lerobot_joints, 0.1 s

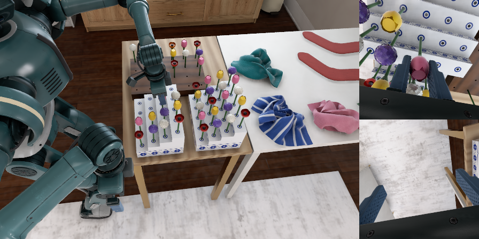R joints -7 98 26 125 -72 100 -141, 314 -363 318, 0 0 -100, 0 100 0, 110. L joints 95 14 -97 96 -94 83 -96, 448 -10 206, 14 0 -99, -2 100 -1, 27. Torso joints 401. Base. Camera 418 -599 945, 9 55 -83, 99 -11 3
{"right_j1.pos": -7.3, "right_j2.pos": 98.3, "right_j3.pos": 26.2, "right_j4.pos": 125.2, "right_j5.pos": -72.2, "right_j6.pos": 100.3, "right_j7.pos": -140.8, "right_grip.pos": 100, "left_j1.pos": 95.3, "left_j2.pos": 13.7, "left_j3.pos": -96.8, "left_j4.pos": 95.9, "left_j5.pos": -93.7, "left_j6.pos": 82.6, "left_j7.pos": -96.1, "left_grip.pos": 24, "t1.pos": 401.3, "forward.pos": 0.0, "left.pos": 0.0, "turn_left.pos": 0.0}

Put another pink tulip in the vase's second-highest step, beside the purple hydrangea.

{"right_j1.pos": -7.3, "right_j2.pos": 98.3, "right_j3.pos": 26.2, "right_j4.pos": 125.2, "right_j5.pos": -72.2, "right_j6.pos": 100.3, "right_j7.pos": -140.8, "right_grip.pos": 100, "left_j1.pos": 94.7, "left_j2.pos": 13.6, "left_j3.pos": -97.2, "left_j4.pos": 95.8, "left_j5.pos": -94.3, "left_j6.pos": 82.2, "left_j7.pos": -96.0, "left_grip.pos": 17, "t1.pos": 401.3, "forward.pos": 0.0, "left.pos": 0.2, "turn_left.pos": 0.0}
